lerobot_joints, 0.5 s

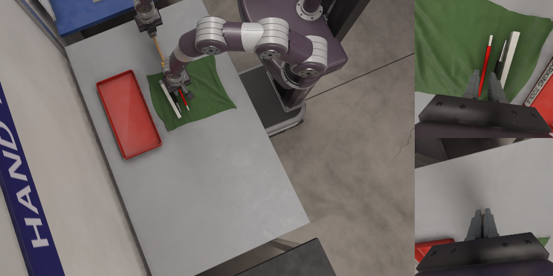R joints 11 49 22 91 1 16 -102, 454 -262 59, 1 0 -100, -100 -1 -1, 8. L joints -26 53 27 78 0 22 -61, 438 2 38, -1 1 -100, 100 5 -1, 22. Torso joints 788. Base. Camera 514 528 1462, -7 -21 -98, -93 38 -1
{"right_j1.pos": 10.6, "right_j2.pos": 49.3, "right_j3.pos": 22.4, "right_j4.pos": 91.1, "right_j5.pos": 1.3, "right_j6.pos": 16.5, "right_j7.pos": -102.4, "right_grip.pos": 9, "left_j1.pos": -26.4, "left_j2.pos": 53.0, "left_j3.pos": 27.1, "left_j4.pos": 78.2, "left_j5.pos": -0.3, "left_j6.pos": 22.2, "left_j7.pos": -60.6, "left_grip.pos": 24, "t1.pos": 788.4, "forward.pos": 0.0, "left.pos": 0.0, "turn_left.pos": 0.0}

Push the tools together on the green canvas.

{"right_j1.pos": 10.6, "right_j2.pos": 49.3, "right_j3.pos": 22.4, "right_j4.pos": 91.0, "right_j5.pos": 1.4, "right_j6.pos": 16.5, "right_j7.pos": -102.5, "right_grip.pos": 0, "left_j1.pos": -26.5, "left_j2.pos": 55.0, "left_j3.pos": 27.3, "left_j4.pos": 76.8, "left_j5.pos": 0.0, "left_j6.pos": 21.2, "left_j7.pos": -60.9, "left_grip.pos": 24, "t1.pos": 788.5, "forward.pos": -0.2, "left.pos": -0.1, "turn_left.pos": 0.0}
